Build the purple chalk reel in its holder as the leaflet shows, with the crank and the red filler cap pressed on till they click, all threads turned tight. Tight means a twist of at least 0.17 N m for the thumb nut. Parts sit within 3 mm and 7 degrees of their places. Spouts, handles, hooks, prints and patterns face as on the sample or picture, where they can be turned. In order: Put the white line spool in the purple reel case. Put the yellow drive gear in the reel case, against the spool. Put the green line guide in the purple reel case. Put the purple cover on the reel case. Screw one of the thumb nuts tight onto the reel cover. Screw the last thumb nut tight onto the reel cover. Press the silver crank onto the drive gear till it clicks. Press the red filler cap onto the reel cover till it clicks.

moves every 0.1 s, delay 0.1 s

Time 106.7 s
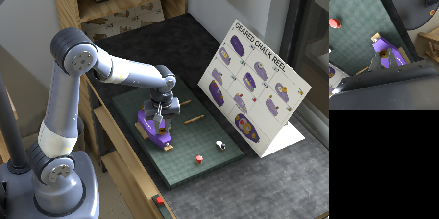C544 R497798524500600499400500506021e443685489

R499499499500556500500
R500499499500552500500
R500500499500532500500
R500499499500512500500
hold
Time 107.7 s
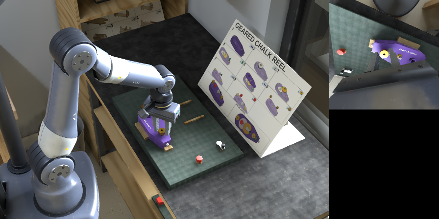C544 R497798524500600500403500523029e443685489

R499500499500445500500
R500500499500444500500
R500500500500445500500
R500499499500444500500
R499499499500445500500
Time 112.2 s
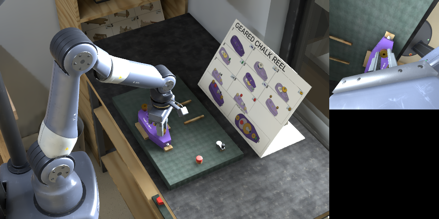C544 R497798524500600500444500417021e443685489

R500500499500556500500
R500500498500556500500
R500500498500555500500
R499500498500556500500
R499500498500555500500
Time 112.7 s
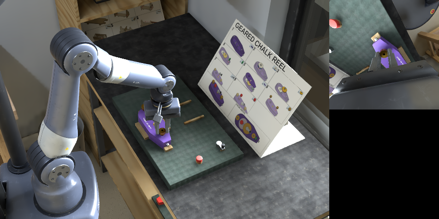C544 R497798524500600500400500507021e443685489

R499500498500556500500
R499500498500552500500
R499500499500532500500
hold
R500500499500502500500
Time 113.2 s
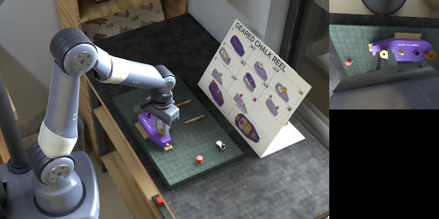C544 R497798524500600500428500570021e443685489

hold
R500500499500496500510
R500500499500478500508
R500500499500458500500
R500499499500449500500
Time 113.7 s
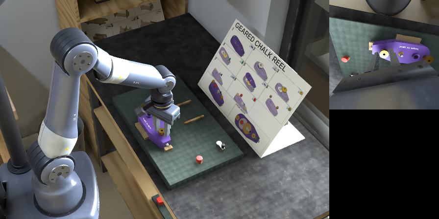C544 R497798524500600499410500544029e443685489

R500499500500447500500
R500499500500447500500
R499500499500447500500
R499500499500446500500
R500499499500447500500
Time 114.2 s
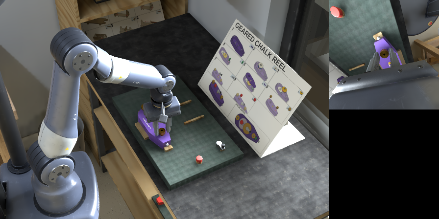C544 R497798524500600499414499448029e443685489

R500499499500447500500
R500499499500447500500
R499500499500447500500
R500500499500447500500
R500500499500448500500
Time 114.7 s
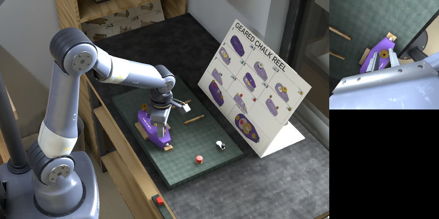C544 R497798524500600499496499400029e443685489

R500500499500446500500
R499499499500447500500
R499499499500447500500
R500500500500447500500
R500500500500447500500
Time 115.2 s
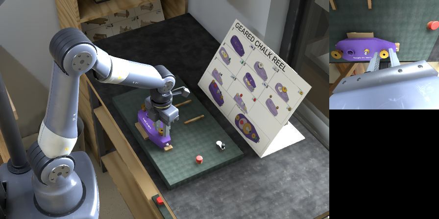C544 R497798524500600500582500442029e443685489

R500500499500446500500
R500499499500453500481
R500499499500489500500
R500499499500526500500
R500499499500545500500
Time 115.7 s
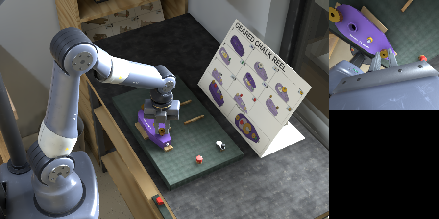C544 R497798524500600500598500478021e443685489

R500499499500548500500
R500499499500549500500
R500499499500548500500
R500499499500548500500
R500499499500548500500
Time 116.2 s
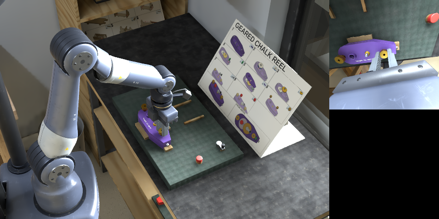C544 R497798524500600500543500410021e443685489

R500499499500548500500
R499499499500547500500
R499500499500542500500
R500500499500536500500
R500499499500533500500
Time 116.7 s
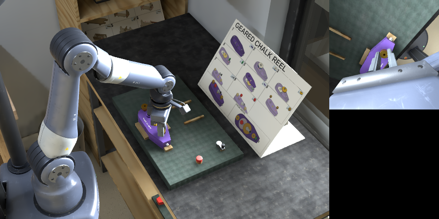C544 R497798524500600499465499406021e443685489

R500499499500532500500
R500500499500532500500
R500500499500532500500
R500499500500533500500
R500499500501532500500
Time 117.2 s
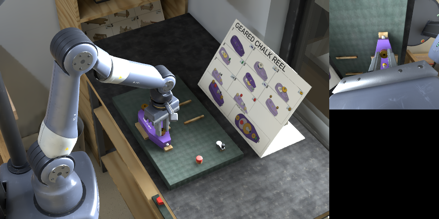C544 R497798524500600499418499443021e443685490

R500500499501532500500
R500499499500532500500
R500499499500532500500
R500500499500531499500
R500500499500525499500
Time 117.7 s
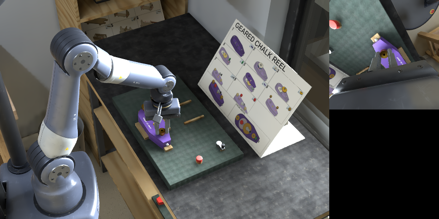C544 R497798524500600499400500498021e443685489

R500500499500495500500
hold
hold
hold
hold
R499500499500504500500
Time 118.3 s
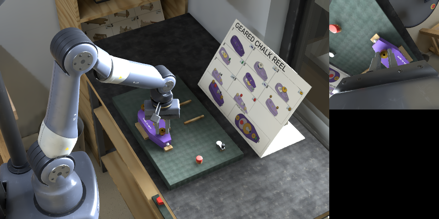C544 R497798524500600500400500494021e443685489

R499500499500509500500
R499500499500507500500
hold
hold
R501500499500501500510
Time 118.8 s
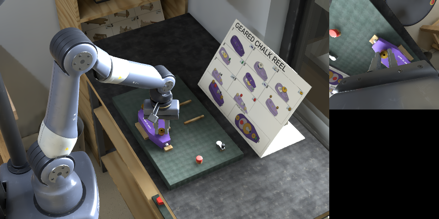C544 R497798524500600499400500502021e443685489

R501500499500501500508
hold
R500499500
hold
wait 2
R500494499
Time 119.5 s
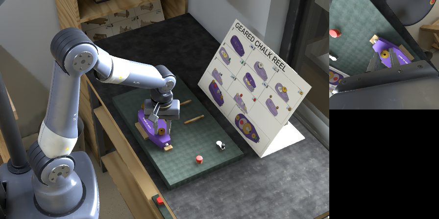C544 R497798524500600499400500503029e444685490

R503488498
R516486497500497500500
R531489496500493500500
R547493495500487500500
R557496494501482500505
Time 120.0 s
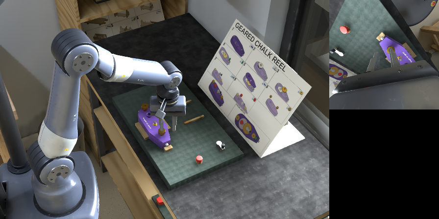C544 R507793523500600499400500495029e449687490

R562500493501479500500
R562504493500478499500
R557509494500479499500
R549513494500482499500
R533515496500489499500
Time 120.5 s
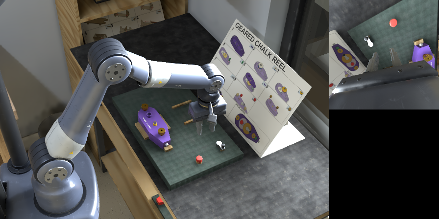C544 R539795520499600500409499458034e471700493

R515514498500495499500
R504508500
hold
R499499499
hold
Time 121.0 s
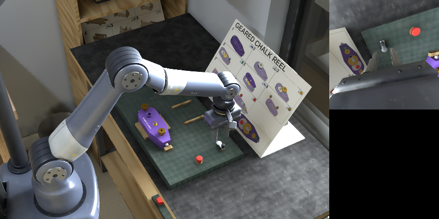C544 R545800519500600500412500452034e475703493

hold
R498504499
R498510499500501500500
R498515499
R499517499500501500500
R499515499
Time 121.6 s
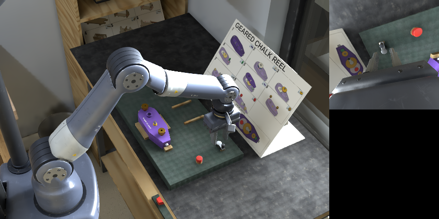C544 R545805519500600500412500453034e477705494

R499510499500501500474
R499504499
hold
hold
hold
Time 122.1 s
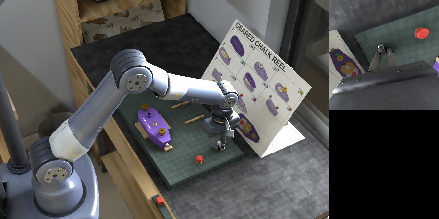C544 R545809519500600500411500454018e478706494

hold
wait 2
R499494500
R498487500
R491478502
R481472505
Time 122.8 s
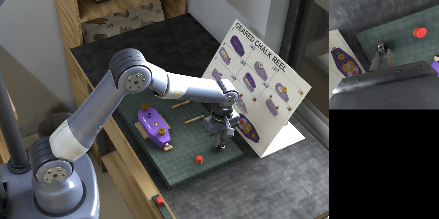C544 R544805519500600500411500454018e475704494

R466471509
R454474513
R447481515
R444486516
R443491516501501501500
